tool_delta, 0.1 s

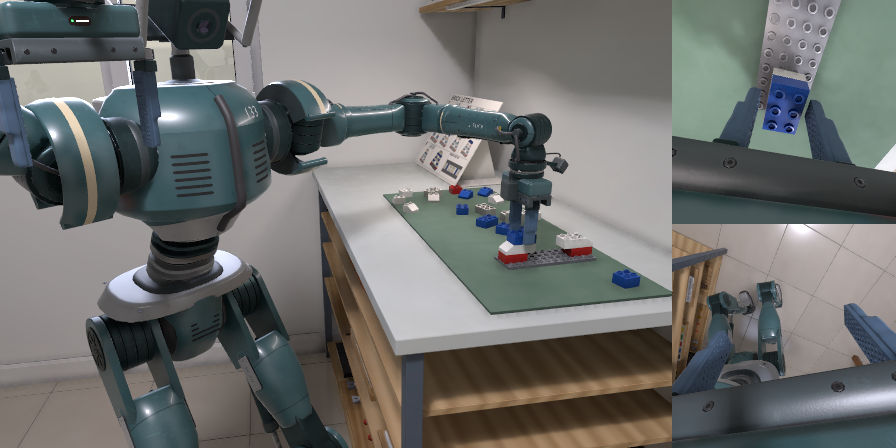R -235 72 495, 0 100 0, -70 0 -72, 110. L 363 358 996, 0 100 0, 18 0 -98, 45. Base. Camera 1266, -1 31 95, 100 4 0

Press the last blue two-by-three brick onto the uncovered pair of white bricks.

R500500500 L501498482500500500500 B500500500
